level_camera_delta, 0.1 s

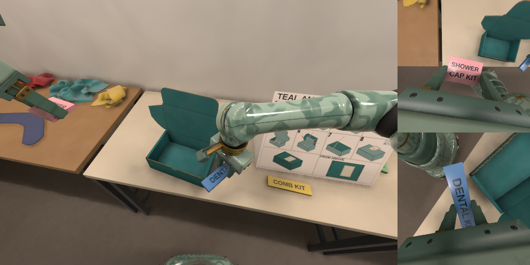R 83 428 224, 0 100 -1, -65 1 76, 34. L -332 208 255, 12 95 29, 92 0 -38, 74. Base. Head 0 49. Camera 1335, 0 75 66, 100 0 0

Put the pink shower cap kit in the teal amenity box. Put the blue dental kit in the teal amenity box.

R461498525500533500490 L499500500500500500490 B500500500
